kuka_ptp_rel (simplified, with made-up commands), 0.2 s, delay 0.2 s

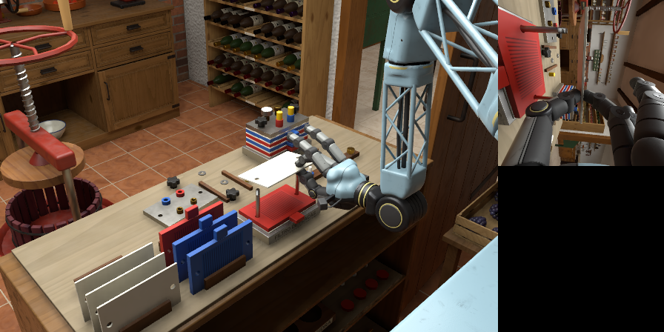R joints 31 65 -2 125 -34 -95 -4, 704 -225 176, 100 4 -7, 7 0 100, 0, tips 0 -11 175, 30 95 176, 0 10 178, -30 95 176. Torso joints 687. Base. Camera -8 564 810, 65 -56 -51, -66 -75 -1

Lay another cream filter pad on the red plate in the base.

PTP_REL {A1 0.11, A2 1.23, A3 -0.18, A4 -0.85, A5 -0.43, A6 -0.19, A7 0.01}
